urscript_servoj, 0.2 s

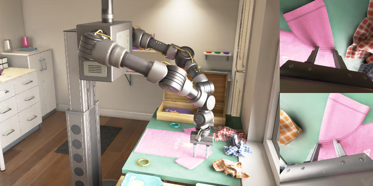R joints 73 2 -123 53 -54 5 58, 568 -118 14, 0 0 -100, -100 1 0, 46. L joints 75 1 -127 54 -51 7 61, 569 113 14, 1 0 -100, 100 -1 1, 47. Torso joints 805. Base. Camera 572 -1392 742, -23 92 -31, 97 25 1
servoj([1.2788, 0.0381, -2.1412, 0.9325, -0.9364, 0.0816, 1.0146]) # right
rq_move(149) # right
servoj([1.3012, 0.0184, -2.2124, 0.9492, -0.8828, 0.1169, 1.0591]) # left
rq_move(147) # left
set_torso([0.805])
set_base([0.000, 0.000, 0.0000])

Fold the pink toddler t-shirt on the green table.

servoj([1.2801, 0.0332, -2.1799, 0.9293, -0.8955, 0.1045, 1.0312]) # right
servoj([1.2871, 0.0101, -2.2199, 0.9187, -0.8742, 0.1282, 1.0468]) # left
rq_move(154) # left
set_torso([0.806])
